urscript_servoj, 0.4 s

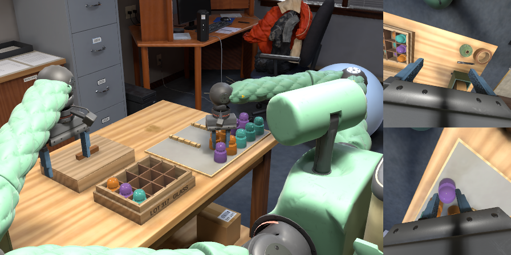R joints 124 75 -120 126 -82 88 -85, 587 -412 80, 0 0 -100, 73 68 0, 40. L joints 127 57 -98 115 118 -103 60, 610 276 326, 0 0 -100, 0 100 0, 110. Torso joints 492. Base. Camera -214 875 883, 53 -73 -43, -81 -58 -2
servoj([2.1722, 1.3166, -2.0879, 2.1968, -1.4230, 1.5382, -1.4770]) # right
rq_move(163) # right
servoj([2.2189, 1.0011, -1.7062, 2.0138, 2.0615, -1.7902, 1.0442]) # left
rq_move(0) # left
set_torso([0.492])
set_base([0.000, 0.000, 0.0000])

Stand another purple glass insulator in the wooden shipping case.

servoj([2.2538, 1.2922, -2.0543, 2.1723, -1.3343, 1.6134, -1.4762]) # right
rq_move(255) # right
servoj([2.2185, 1.0028, -1.7063, 2.0160, 2.0607, -1.7891, 1.0445]) # left
set_torso([0.493])
set_base([0.000, 0.000, -0.0001])
